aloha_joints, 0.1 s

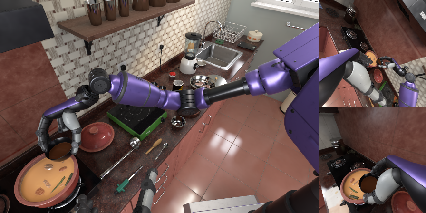R joints 48 18 -14 78 35 -74 41, 1021 -302 1127, 14 56 -82, 95 -30 -3, 96, tips 27 18 218, 41 142 219, 11 139 219, -18 75 98, -39 73 89. L joints 49 29 -39 118 -128 65 -69, 738 -25 1317, 1 -96 -27, -91 -12 40, 168, tips 26 18 216, 37 -182 218, 7 -183 219, -22 -184 213, -49 -181 180. Torso joints 618. Camera 663 141 1777, -11 -71 -70, -99 11 4
[0.848, 0.509, -0.689, 2.068, -2.228, 1.129, -1.202, 1.00, 0.026, 0.018, 0.216, 0.037, -0.182, 0.218, 0.007, -0.183, 0.219, -0.022, -0.184, 0.213, -0.049, -0.181, 0.180, 0.845, 0.318, -0.241, 1.354, 0.604, -1.283, 0.719, 0.57, 0.027, 0.018, 0.218, 0.041, 0.142, 0.219, 0.011, 0.139, 0.219, -0.018, 0.075, 0.098, -0.039, 0.073, 0.089, 0.618]

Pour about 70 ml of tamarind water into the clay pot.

[0.849, 0.509, -0.688, 2.066, -2.223, 1.128, -1.207, 1.00, 0.026, 0.018, 0.216, 0.037, -0.182, 0.218, 0.007, -0.183, 0.219, -0.022, -0.184, 0.213, -0.049, -0.181, 0.180, 0.879, 0.310, -0.240, 1.255, 0.671, -1.210, 0.607, 0.49, 0.029, 0.036, 0.217, 0.040, 0.130, 0.218, 0.011, 0.133, 0.217, -0.017, 0.075, 0.098, -0.038, 0.073, 0.089, 0.618]
